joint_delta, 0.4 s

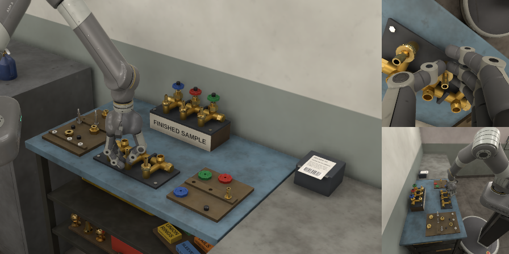R joints -61 48 -55 128 53 48 146, 464 84 61, 1 -1 -100, -94 34 -1, 0, tips 0 -11 173, 30 8 176, 0 11 177, -30 21 180. Torso joints 810. Base. Camera 324 -1283 917, 22 85 -48, 97 -24 2

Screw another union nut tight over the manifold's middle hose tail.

R502498506500509500492544t500475502i500521502m500523501r500509498 B500500501
